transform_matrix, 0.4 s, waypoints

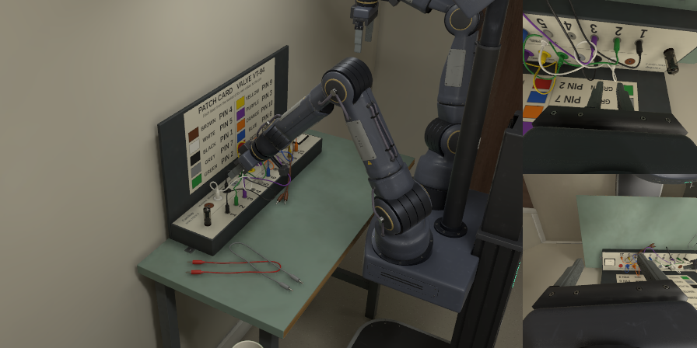R 393 -308 463, -1 0 -100, -10 100 0, 100. L 582 149 172, 66 0 -75, 1 100 0, 24. Base. Camera -248 1397 1110, 43 -73 -53, -86 -51 0
right matrix: -0.995 -0.097 -0.007 0.393 -0.097 0.995 0.003 -0.308 0.007 0.004 -1.000 0.463; gripper: 0.100
left matrix: -0.754 0.006 0.657 0.582 0.007 1.000 -0.001 0.149 -0.657 0.004 -0.754 0.172; gripper: 0.024
base: 0.000 0.000 0.000

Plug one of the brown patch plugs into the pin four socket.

right matrix: -0.995 -0.097 -0.007 0.393 -0.097 0.995 0.003 -0.307 0.007 0.003 -1.000 0.463
left matrix: -0.804 0.193 0.562 0.570 0.162 0.981 -0.106 0.139 -0.571 0.006 -0.821 0.198; gripper: 0.013
